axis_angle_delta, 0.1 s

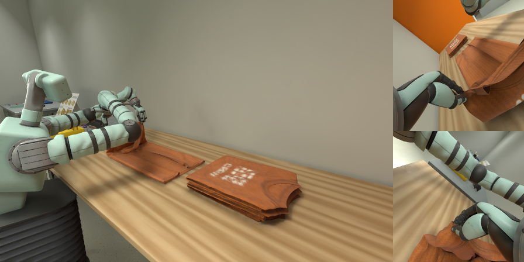R 437 127 148, 0 -3 -100, 5 100 -3, 0, tips 14 39 102, 18 48 105, 5 47 105. L 656 173 150, 2 -5 -100, -29 95 -5, 0, tips 15 -36 104, 19 -47 107, 3 -38 102. Base. Camera 178 -1057 437, 57 78 -27, 80 -60 -4

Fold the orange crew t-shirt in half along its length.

right position: 0.0 0.1 0.0; thumb: 0.5 3.1 -2.2; index: -0.2 -2.7 -1.5; middle: 0.0 -1.2 -0.7
left position: 0.0 0.1 0.0; thumb: 0.5 -3.9 -2.7; index: -0.5 3.2 -1.9; middle: 0.2 0.7 -0.4
base: 0.1 -0.3 0.0
